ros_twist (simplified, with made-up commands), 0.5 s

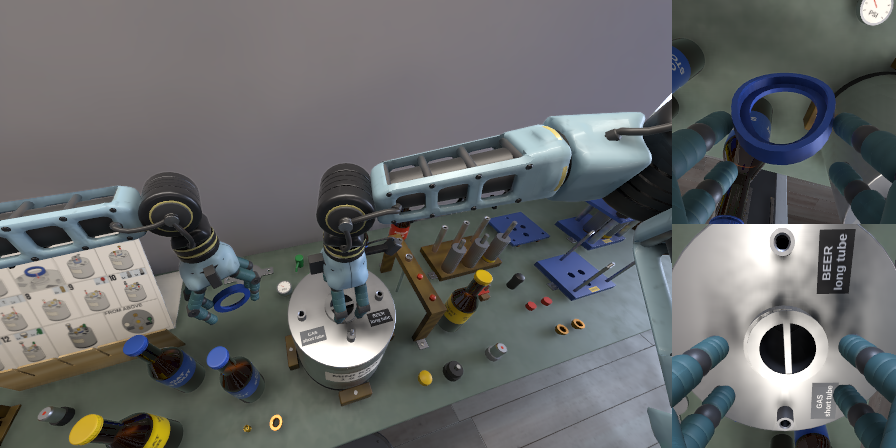R 354 -11 966, 0 0 -100, -97 -26 0, 67, tips 19 -42 131, 19 42 132, -19 42 132, -19 -42 132. L 353 201 944, -10 -7 -99, 57 -82 0, 61, tips 18 38 131, 19 -39 131, -19 -40 131, -19 39 131. Base. Head 0 45. Camera 135 1 1367, 70 0 -71, 0 -100 0

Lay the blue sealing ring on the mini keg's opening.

right_twist: {linear: {x: 0.000, y: 0.000, z: 0.000}, angular: {x: 0.00, y: 0.00, z: 0.00}}
right_gripper: {position: 0.068}
right_thumb: {thumb_x: 0.000, thumb_y: 0.000, thumb_z: 0.000}
right_index: {index_x: 0.000, index_y: 0.000, index_z: 0.000}
right_middle: {middle_x: 0.000, middle_y: 0.000, middle_z: 0.000}
right_ring: {ring_x: 0.000, ring_y: 0.000, ring_z: 0.000}
left_twist: {linear: {x: 0.011, y: 0.019, z: -0.133}, angular: {x: -0.07, y: 0.11, z: 0.00}}
left_gripper: {position: 0.059}
left_thumb: {thumb_x: 0.000, thumb_y: 0.000, thumb_z: 0.000}
left_index: {index_x: 0.000, index_y: 0.000, index_z: 0.000}
left_middle: {middle_x: 0.000, middle_y: 0.000, middle_z: 0.000}
left_ring: {ring_x: 0.000, ring_y: 0.000, ring_z: 0.000}
cmd_vel: {linear: {x: 0.000, y: 0.000}, angular: {z: 0.000}}
head: {pan: 0.00, tilt: 0.00}
